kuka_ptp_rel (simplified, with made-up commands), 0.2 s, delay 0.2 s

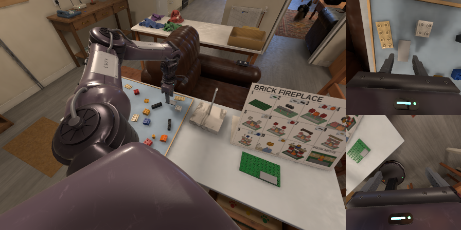R joints -22 141 32 101 -76 43 138, 472 -302 353, 3 -2 -100, -9 -100 1, 110. L joints 101 71 -127 68 -66 13 31, 446 572 46, 0 0 -100, -85 -53 0, 46. Torso joints 768. Base. Head 54 50. Camera 100 63 634, 37 51 -77, 81 -59 0

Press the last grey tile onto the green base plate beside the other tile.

R: PTP_REL {A1 0.08, A2 -0.05, A3 -0.01, A4 0.07, A5 -0.03, A6 0.00, A7 0.00}
L: PTP_REL {A1 -3.96, A2 0.21, A3 4.22, A4 -0.75, A5 -0.12, A6 -1.10, A7 -0.76}
